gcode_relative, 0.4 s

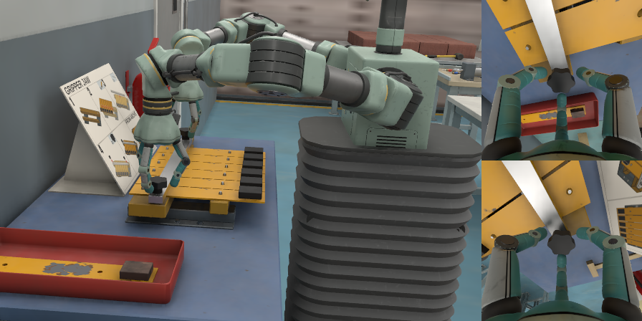R 542 -135 107, 0 0 -100, 55 -84 0, 53, tips 0 -35 147, 30 18 147, -30 17 146. L 537 305 107, 0 0 -100, -96 -27 0, 54, tips 0 35 147, 30 -17 147, -30 -18 146. Base. Camera 315 1422 516, 4 -95 -30, -100 -6 5

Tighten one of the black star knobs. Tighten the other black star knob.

T1 G91 G1 X0.1 Y-0.4 Z-0.2 A0.1 B0.1 C36.6 S35.6
T1 M100 (thumb) 0.0 11.6 -0.1
T1 M100 (index) -10.9 -5.9 -0.1
T1 M100 (middle) 9.5 -5.8 1.0
T2 G91 G1 X0.1 Y0.5 Z-0.8 A0.4 B0.2 C36.7 S35.8
T2 M100 (thumb) 0.0 -12.4 -0.1
T2 M100 (index) -10.3 6.1 -0.1
T2 M100 (middle) 10.3 6.2 -0.1
